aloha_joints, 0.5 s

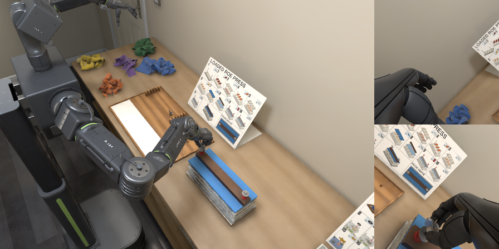R joints 53 80 -67 116 50 -52 48, 491 -350 191, 2 -1 -100, 100 0 2, 11, tips 12 28 104, 20 51 105, 6 53 105, -8 36 47, -18 35 42. L joints 138 79 -115 113 83 -64 31, 512 345 452, 20 -2 -98, -98 9 -20, 81, tips 13 10 103, 18 -89 104, 3 -90 105, -11 -90 102, -24 -88 86. Torso joints 860. Base. Camera 17 -951 1082, 39 58 -71, 84 -55 0
[2.401, 1.371, -2.006, 1.968, 1.451, -1.117, 0.547, 1.00, 0.013, 0.010, 0.103, 0.018, -0.089, 0.104, 0.003, -0.090, 0.105, -0.011, -0.090, 0.102, -0.024, -0.088, 0.086, 0.918, 1.392, -1.165, 2.031, 0.876, -0.908, 0.830, 0.14, 0.012, 0.028, 0.104, 0.020, 0.051, 0.105, 0.006, 0.053, 0.105, -0.008, 0.036, 0.047, -0.018, 0.035, 0.042, 0.860, 0.000, 0.000, 0.000]

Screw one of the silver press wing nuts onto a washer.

[2.401, 1.371, -2.006, 1.968, 1.451, -1.117, 0.547, 1.00, 0.013, 0.010, 0.103, 0.018, -0.089, 0.104, 0.003, -0.090, 0.105, -0.011, -0.090, 0.102, -0.024, -0.088, 0.086, 0.901, 1.404, -1.171, 2.050, 0.822, -0.892, 0.864, 0.00, 0.013, 0.040, 0.100, 0.019, 0.046, 0.103, 0.005, 0.046, 0.103, -0.009, 0.036, 0.047, -0.018, 0.034, 0.043, 0.860, 0.000, 0.000, 0.000]
